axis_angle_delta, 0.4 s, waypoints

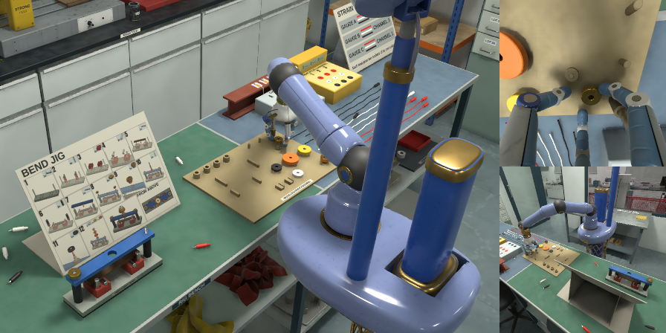R 544 -335 28, -1 -2 -100, 83 -56 0, 46, tips 0 -29 146, 31 18 148, -24 14 146. Base. Camera -542 1180 1218, 51 -63 -58, -75 -66 5

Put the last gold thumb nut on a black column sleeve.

position: 0.0 0.0 0.0; gripper: 3.7; thumb: 0.0 0.0 0.0; index: -1.2 -0.6 -0.1; middle: 0.0 0.0 0.0
